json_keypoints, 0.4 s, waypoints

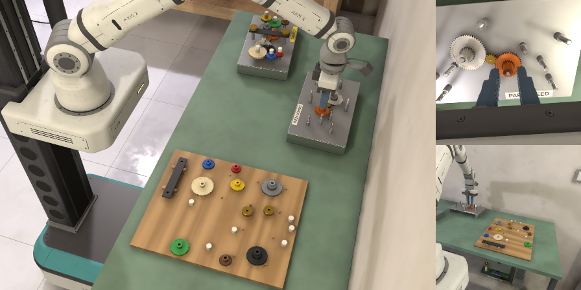R 693 201 936, 0 1 -100, 0 -100 -1, 22. Base. Camera 714 -822 1893, -20 62 -76, 95 31 0
{"arm": {"points": [693.4, 200.1, 1055.9, 693.5, 222.3, 936.1, 693.3, 179.9, 935.8]}, "base": [0.0, 0.0, 0.000]}

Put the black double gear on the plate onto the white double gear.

{"arm": {"points": [686.4, 139.8, 1094.5, 686.2, 162.0, 974.7, 686.0, 119.6, 974.3]}}
